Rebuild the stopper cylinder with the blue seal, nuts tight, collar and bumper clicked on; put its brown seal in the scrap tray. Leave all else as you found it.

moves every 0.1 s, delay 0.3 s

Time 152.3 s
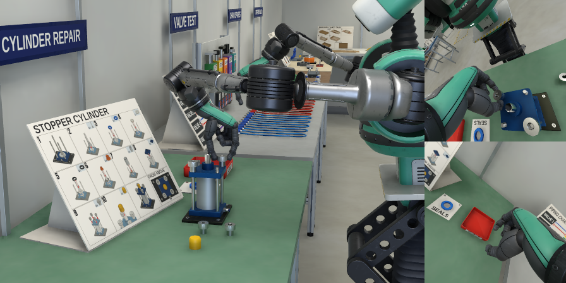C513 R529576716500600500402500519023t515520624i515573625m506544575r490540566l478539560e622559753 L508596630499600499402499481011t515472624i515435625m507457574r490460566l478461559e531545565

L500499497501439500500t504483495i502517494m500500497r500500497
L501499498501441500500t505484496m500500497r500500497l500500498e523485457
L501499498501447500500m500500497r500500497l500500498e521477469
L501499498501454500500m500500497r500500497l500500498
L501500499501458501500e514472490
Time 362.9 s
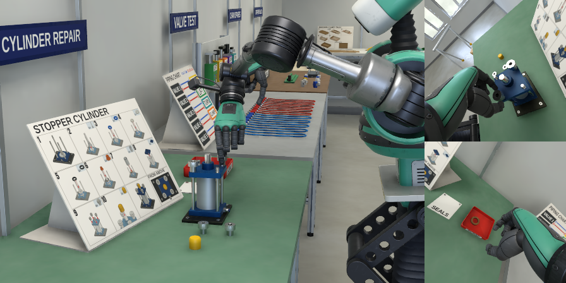C513 R530575716500600500402500520022t515522624i515573626m507544574r490540566l479539559e620563752 L508597629500600500512500599016t515475625i515431626m506457574r490460566l478461559e536524579

L500499499500515500500t501493498i501508497m500500499r500500499l500499499
L499499499500533500500t501487496i502514495m500500497r500500497l501500497e503490485
L499499499500550500500t501485496l501499497
L499499499500558501500t501488497i502511497m500500497r500500497e507485463
L499499500500560501500t501486496i502512496m500500497r500500497l501499498
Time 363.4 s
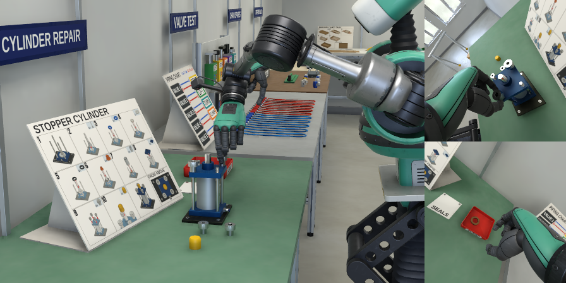C513 R530576716500600500402500520022t515522624i515573626m507544574r490540566l479539559e620563752 L508597629500600500523500597011t515473624i515436625m506457574r490460566l478461559e536523578

L499499500500560500500t501484495i502514495m500500497r500500497l500500498e510495449
L499499500500560500500i502515495m500500497r500500497l500500498
L499499500500560500500m500500497r500500497l500500498e514509444
L500498500500559500500m500500497l500499498
L500498500500552500500e513515459
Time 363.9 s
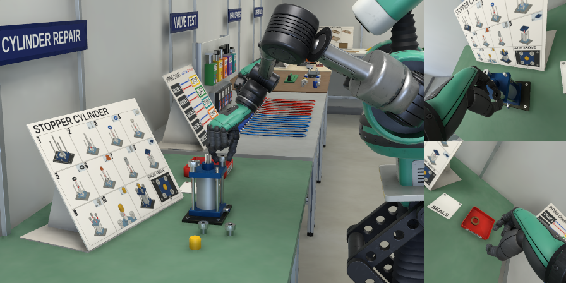C513 R530575716500600500402500520022t515522624i515573626m507544574r490540566l479539559e620563752 L508597629500600500592500540010t515471624i515437625m506456570r490460561l479460555e540518557

L500499500501545500500m500500497r499499498l500499498
L501499500501541500500
L501499500501539499500
L501498500500538499500i503517494m500499498r500498499l500499499e497524491
L501498500500538499500
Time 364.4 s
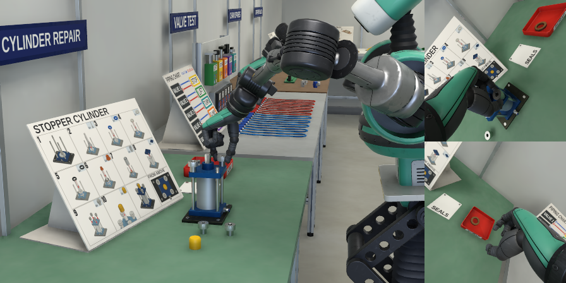C513 R530575716500600500402500520022t515522624i515573626m507544574r490540566l479539559e620563752 L508597629500600499576500435009t515470624i515437625m507456565r490460558l479459552e547524534

L501499500500540499500
L502499500500543499500
L502498500500547498500
L502498500500553498500
L502498500500558498500e478513543
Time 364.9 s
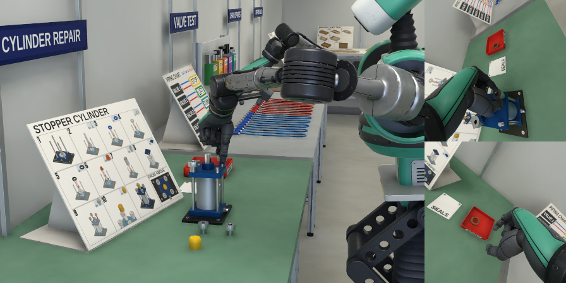C513 R530576716500600500402500520022t515522624i515573626m507544574r490540566l479539559e621563752 L507597629499600499522500402009t515470624i515436625m507455562r490458556l478458551e545536531

L502498500500560499500
L502498500499561499500t501489497i503515495r500499500e484504555
L502498500499561500500t501492498i502513496
L502498500499553500500t501497500i502508498e493498549
L501498499499530500500t501496499m500500501
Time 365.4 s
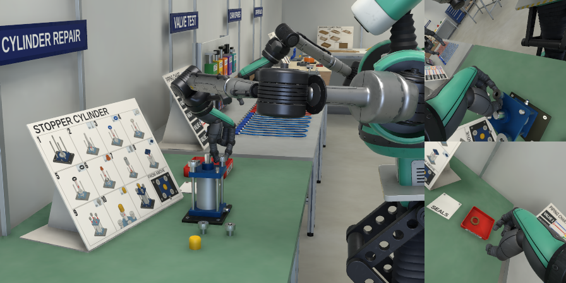C513 R530576716500600500402500520022t515522624i515573626m507544574r490540566l479539559e620563752 L508597630499600501425500434009t515469623i515436625m507455562r490458556l478458551e535545549

L501498499499510500500t500494499i501508498
Ll500500501
Lt500492498i501509498
Lt501491497i502510497
L500498499500495500500t501496499i501504499l500500499
